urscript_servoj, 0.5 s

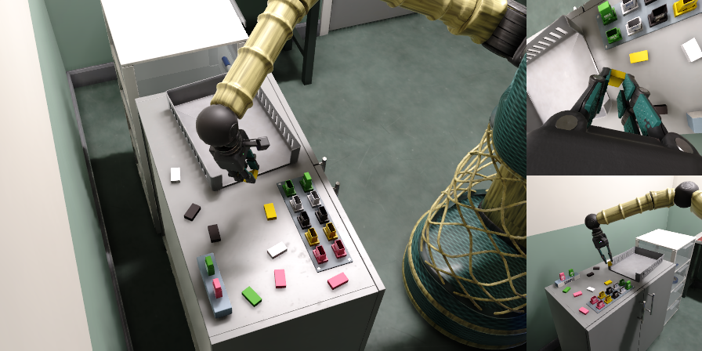R joints 121 36 40 74 -51 -91 -104, 816 -378 132, -35 -4 -94, 77 56 -31, 23. Torso joints 533. Base. Camera 1398 350 1264, -41 -47 -78, -77 64 2
servoj([2.1178, 0.6260, 0.7051, 1.2937, -0.8882, -1.5952, -1.8086])
rq_move(203)
set_torso([0.533])
set_base([0.000, 0.000, 0.0000])

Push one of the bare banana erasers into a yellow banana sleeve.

servoj([1.9086, 0.5610, 0.9213, 1.2132, -0.6332, -1.7417, -2.1893])
rq_move(221)
